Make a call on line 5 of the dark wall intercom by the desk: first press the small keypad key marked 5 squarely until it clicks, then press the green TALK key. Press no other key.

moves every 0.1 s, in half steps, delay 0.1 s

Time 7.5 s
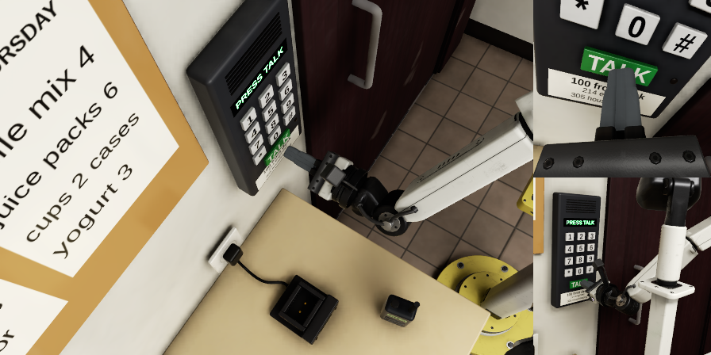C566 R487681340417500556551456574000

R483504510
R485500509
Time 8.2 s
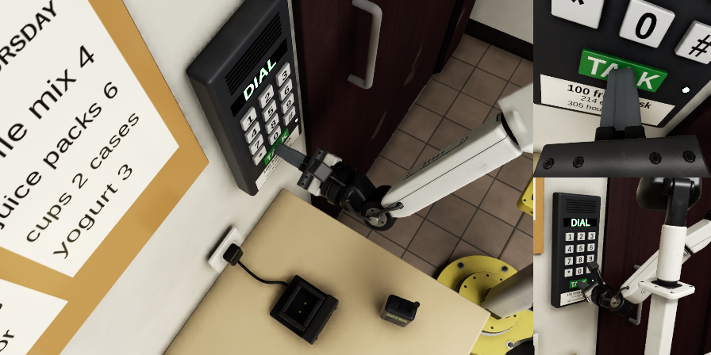C566 R483682343417500556550456574000

R534498480494502490500
R551500470487502484500
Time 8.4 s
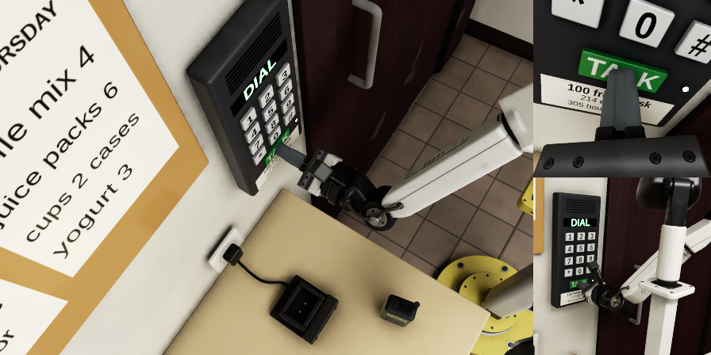C566 R484682342418501557550455574000

R556502467485502478540
R555502464482502475540
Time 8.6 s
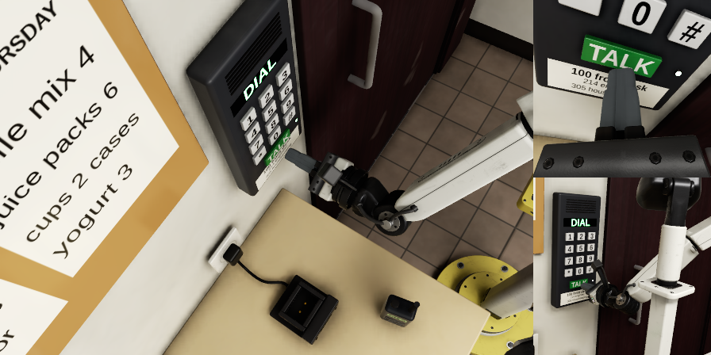C566 R489682339418508557548456576000

R550502465480500474540
R548502465479498476540
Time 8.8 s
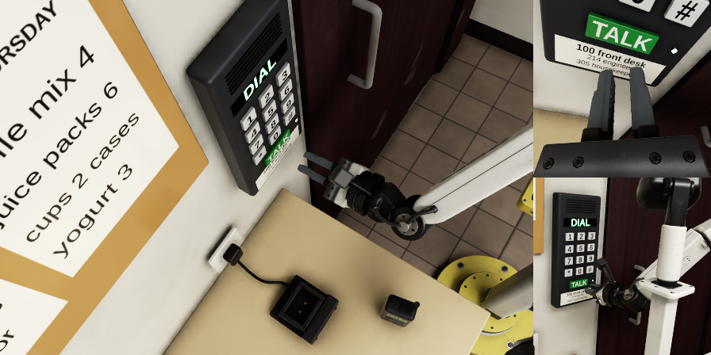C566 R495682336420519557545457578023

R549500463479498476527
R549500463479498476500
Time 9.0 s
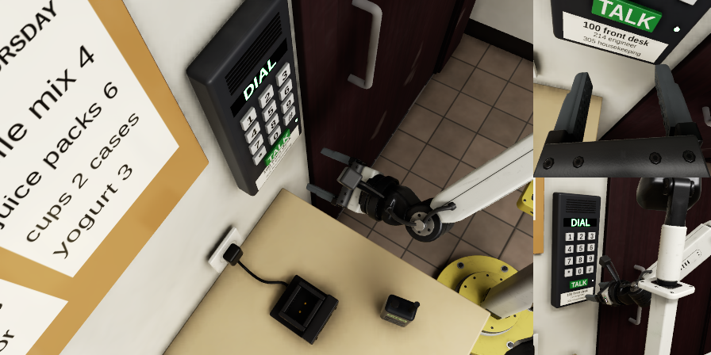C566 R500683332422531554541459582062

R546498464479498476500
R538498473485500480500
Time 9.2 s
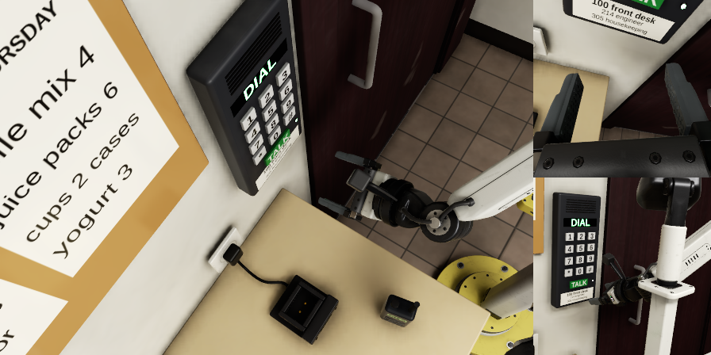C566 R504683329424539552537461584068

R527498482491502485500
R514498493
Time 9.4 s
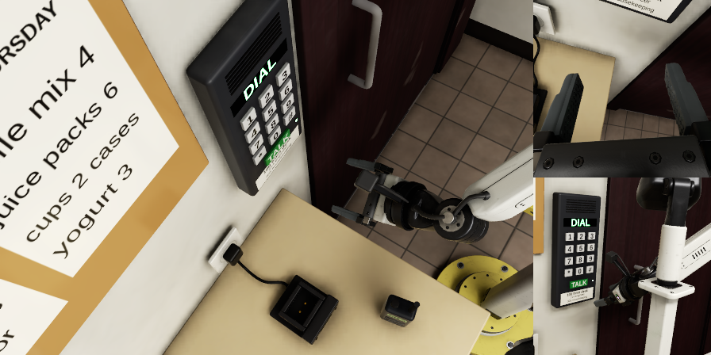C566 R509682325427549548534465587068

hold
hold
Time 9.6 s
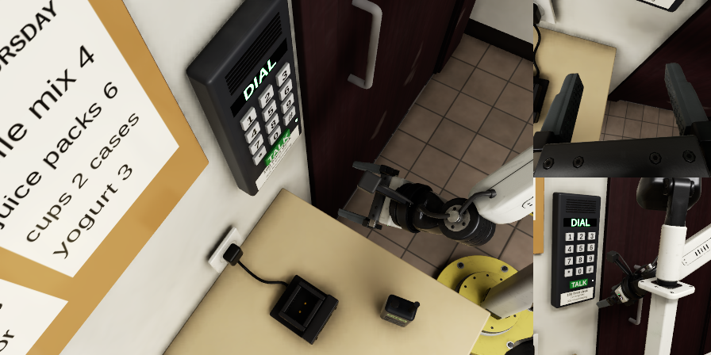C566 R512682323430553547533465588068

hold
hold
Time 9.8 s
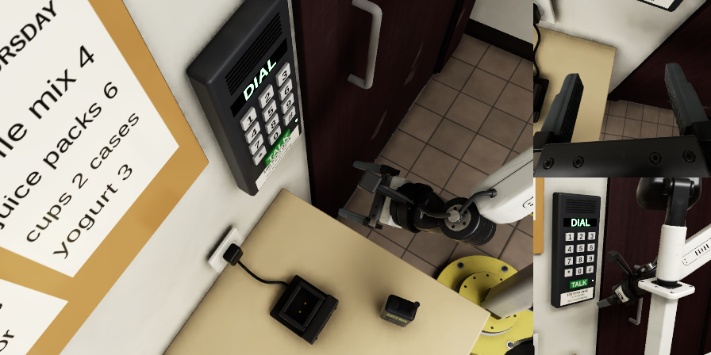C566 R512682323430553547533465588068

hold
hold
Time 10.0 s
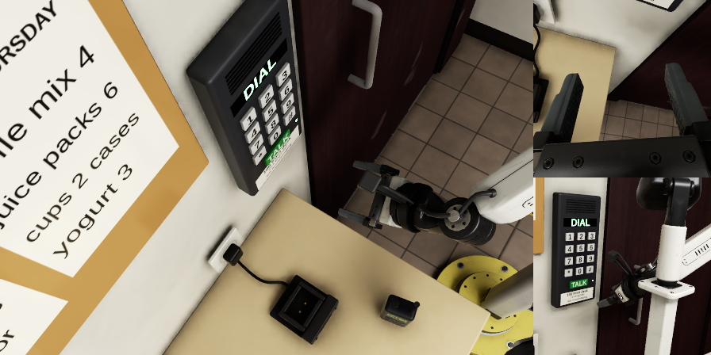C566 R512682323430553548533465588068

hold
hold
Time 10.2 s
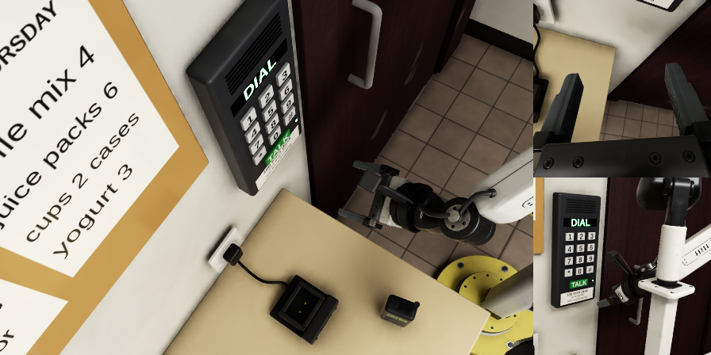C566 R512682323430553548533465588068

hold
hold
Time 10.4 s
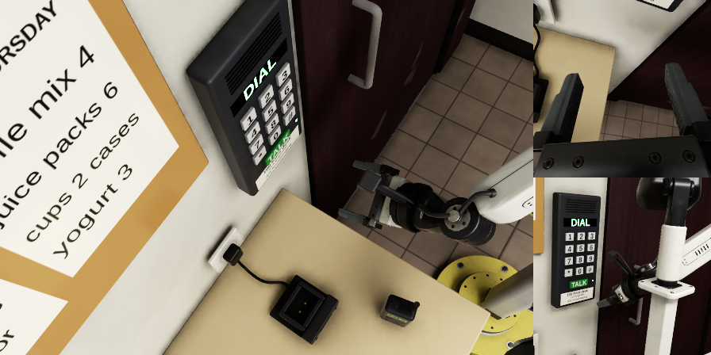C566 R512682324430553548533465588068

done
